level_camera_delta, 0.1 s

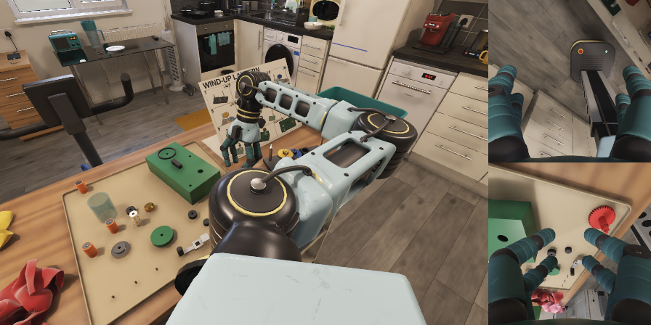R -15 437 491, -18 95 -24, 80 0 -60, 30, tips 19 -23 131, 19 24 131, -19 23 131, -19 -23 131. L -303 285 -277, 0 100 0, 12 0 99, 112, tips 19 66 131, 19 -66 131, -19 -66 131, -19 66 131. Base. Head -83 41. Camera 567, 0 66 75, 100 0 0

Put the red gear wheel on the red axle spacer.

R492520458492440503499t500500500i500500500m500500500r500500500 L500500500 B500500500
